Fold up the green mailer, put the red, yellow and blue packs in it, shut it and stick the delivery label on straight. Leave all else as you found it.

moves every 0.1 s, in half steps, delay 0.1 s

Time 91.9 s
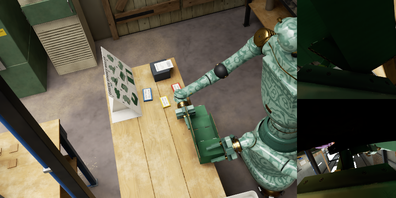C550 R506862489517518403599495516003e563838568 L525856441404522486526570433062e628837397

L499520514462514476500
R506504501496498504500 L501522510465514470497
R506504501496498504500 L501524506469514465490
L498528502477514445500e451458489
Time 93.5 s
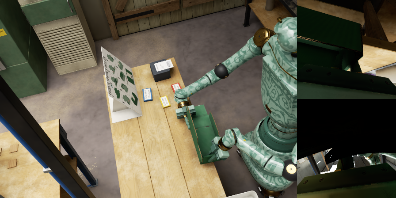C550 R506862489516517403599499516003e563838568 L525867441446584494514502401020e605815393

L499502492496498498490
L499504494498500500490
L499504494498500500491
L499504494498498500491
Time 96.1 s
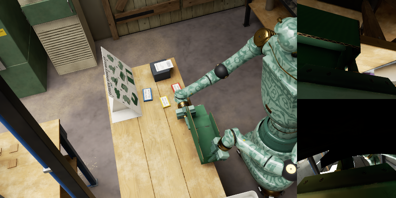C550 R506862489517517403599499517003e563838568 L525867439447584491515500401009e605815394

hold
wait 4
L500506502502502500506
L500512502
L500518502
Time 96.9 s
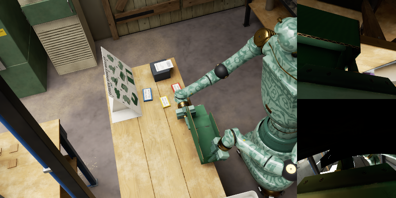C550 R506862489517517403599499517003e563838568 L525867439447584492515500401009e605815394

L500524502
hold
hold
L500514502502502498506
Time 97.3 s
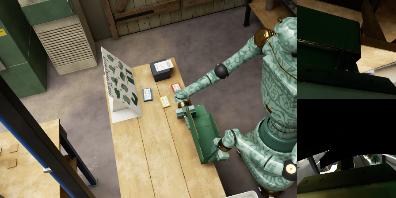C550 R506862489517517403599499517003e563838568 L525869439447584491515499401010e605816394

hold
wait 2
L500518502
L500524502
hold
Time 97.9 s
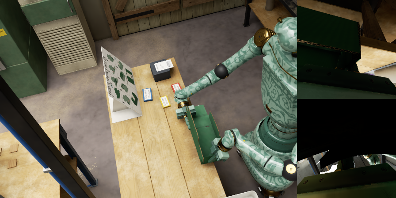C550 R506862489517517403599499517003e563838568 L525869439447585492515500401010e605816394

hold
hold
R498502500500500500500
hold
hold
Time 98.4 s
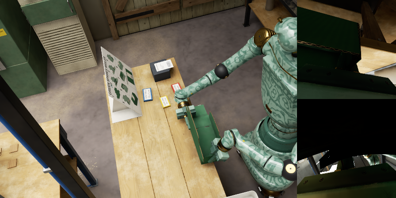C550 R506862489517517403599499517003e563838568 L525870439448585492515500401010e605816394

hold
R498502500
hold
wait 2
R498502500500500500515 L496512502502502502490
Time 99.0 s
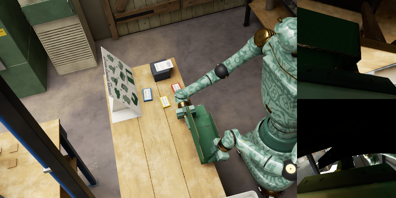C550 R506862489517517403599499517003e563839568 L525870439448585492515500401010e605816394

R497502506 L496506502
R494500542503496506500
R490496579505492515500
R486490595506492519500 L500506500
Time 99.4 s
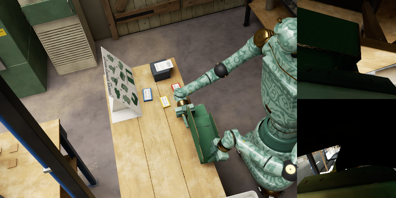C550 R505862494517519403598502518018e563838570 L525870439448585493514500401009e605816394

R487488587506494521497
R489488563507492527500
R492492537510488539500
R492494519516482560497
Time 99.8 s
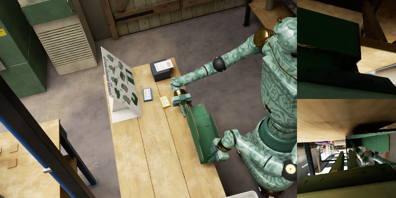C550 R503860510518527406595519524015e562836580 L525870440447585492514500401009e605816394

R490494515522476579494
R489494511528470595500
R487492507529468606500
R488492503528470601500
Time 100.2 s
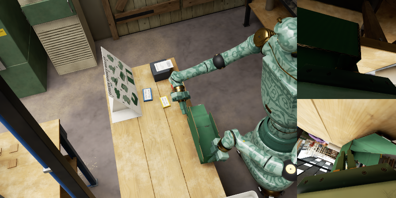C550 R501859513511552415563562546007e562834585 L525870440447585493514500401009e605816394

R488490503525474591493e525520511
R486490501523476587500
R486490499522476579500
R492492499515484552500
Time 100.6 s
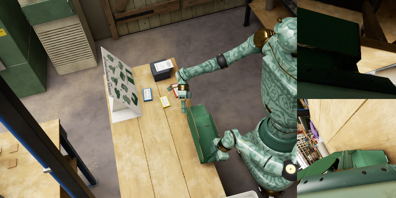C550 R498857514483566427498574567000e568839588 L525870440447585493514500401009e605816394

hold
hold
hold
R494522477496500498500
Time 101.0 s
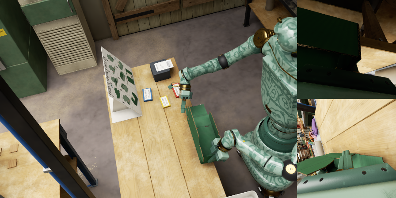C550 R497856514479566428489572569000e569839588 L525870440447585493514500401009e605816394

R493542455494500499500
R505548450
R524538462496502500500
R538522482498504502500
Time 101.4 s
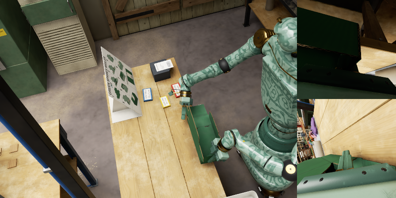C550 R498864505480564426490574567000e571843582 L525870440447585493514500401009e605816394

R545508497498506504500
R548502501499508506500
R551502493503506506500e543524510
R550502479525502507500e513512491
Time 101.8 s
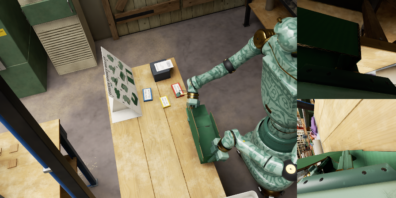C550 R507866504474563427491574567000e578847585 L525870440447585493513500401009e606816394

R544500466552500507500e473494467
R534500459567498509500e448482440
R524500458569498509500
R512498459559500508500
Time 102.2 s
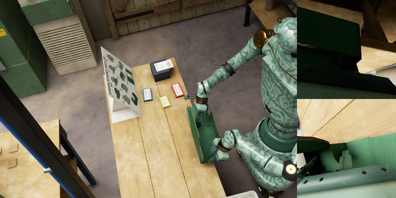C550 R515866497469585458487539591000e572846574 L525870440447585493513500401009e606816394

R504498462549500509500
R496498461535500510500
R488498461523500510500
R478498464513500513500
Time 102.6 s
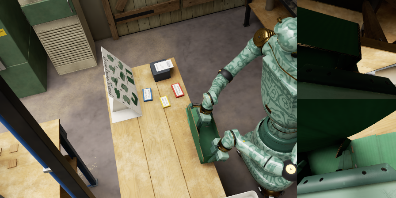C550 R515866490463591481486515598000e567842562 L525870440447585493514500401009e605816394

R475498473507500513500
R498500502498500500500
R523500531489498487500
R525500549474498483500
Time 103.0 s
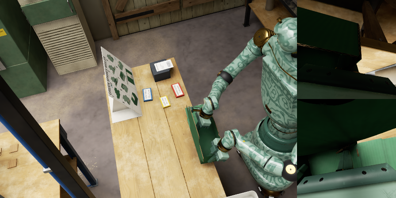C550 R513866487460590484486512598000e566840556 L525870440447585493515501401009e605816394

R514500560465494488500
R519496586476472498500
R535492612493446509500
R554492620509432515500
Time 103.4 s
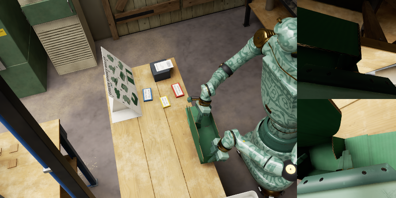C550 R518865502469588463474529592000e571844575 L525870440447585493514500401009e605816394

R569496610514430518500
R587500575516434518500
R596504540516438516500
R581504496517442514500e512496517
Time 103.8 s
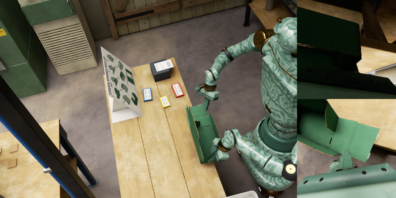C550 R533864521476588459431514571000e579839602 L525870440447585493514500401009e605816394

R556504462515448512500
R528502439511458509500
R507502436509464509512
R476500457509462513500
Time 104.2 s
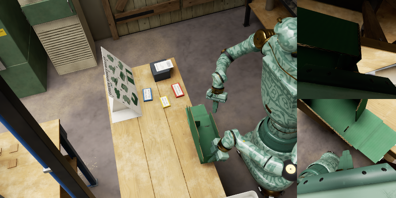C550 R543865513482590460410502544000e578840600 L525870440447585493514500401009e605816394

R456498479508458517532
R461498490508456519500
R477498486506454521512
R488498477506456521500e490502479
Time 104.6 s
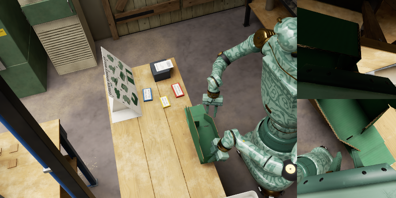C550 R537865508484591461402489514043e571839594 L525870439448585492516500401009e605816394

R489498471506464517505e487504471
R492498463505478509500e484502462
R496498459502490498495
R500498458501494490500
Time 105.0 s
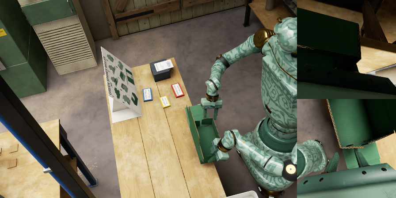C550 R534865501486591461402481492049e567839586 L525870440447585493514500401009e605816394

R502498458502494484478
R506500458502492482500
R510500459502492482481
R517500468
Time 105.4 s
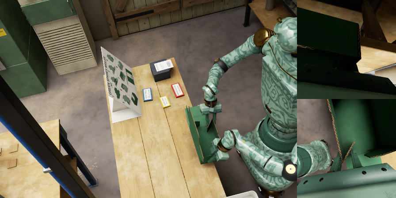C550 R535865493497592462401491487016e564837579 L524870439447584492515500401009e605816394

R516498478500500496529
R502500500498502504500
R486500523497504510536
R481500546496506516500e523512547
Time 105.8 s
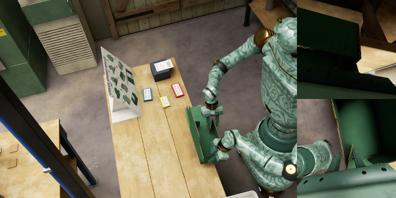C550 R536865492497593462401492487049e563837577 L524870439447584492514500401009e605816394

R488500559497508526488e534518560
R499500564504506543500
R510502563510502555476
R516504560516500562500
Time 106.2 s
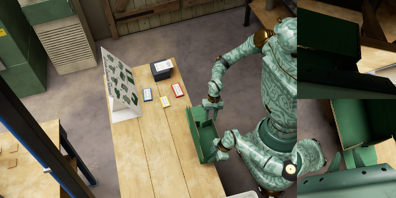C550 R535865503475590463405470490025e568840586 L524870439447584492514500401009e605816394

R517508554520498562497
R518518544526494561500
R519532532530492559496
R520542522532490558500
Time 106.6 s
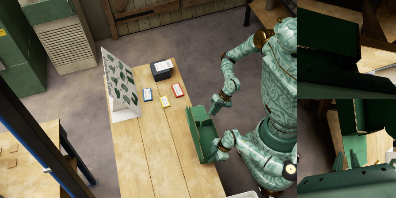C550 R538867513440576475427435480017e578843596 L524870439447584492514500401009e605816394

R520548518534490556497
R516552516534488556500
R505552511534488556500
R474542501527490547500e488504479
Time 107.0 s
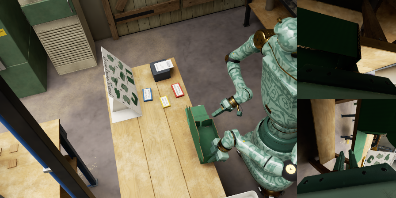C550 R542878517415551485459419457015e585846598 L524870439447584492514500401009e605816394

R440532494519494534500e467494472
R411514489510496517500
R405500486
R437496491
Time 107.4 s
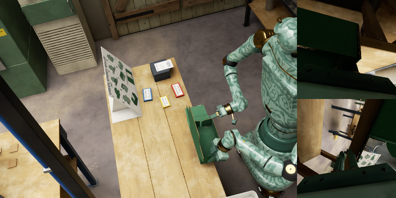C550 R528883516407534486479419446015e580845593 L524870439447585492514500401009e605816394

R474496497
hold
hold
R500478504486506503504
